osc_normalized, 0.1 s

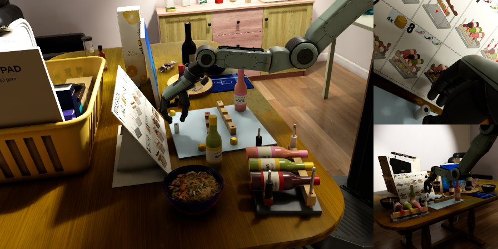R 756 -317 73, 1 0 -100, 89 -45 0, 27, tips 20 33 149, 31 79 150, 8 79 150, -14 48 79. Base. Camera 1233 747 666, -39 -79 -47, -88 47 -6

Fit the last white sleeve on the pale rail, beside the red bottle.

[0.002, 0.011, -0.045, 0.000, 0.000, 0.000, 0.52, 0.000, 0.000, 0.000, 0.000, 0.000, 0.000, 0.000, 0.000, 0.000, 0.000, 0.000, 0.000, 0.000, 0.000, 0.000]
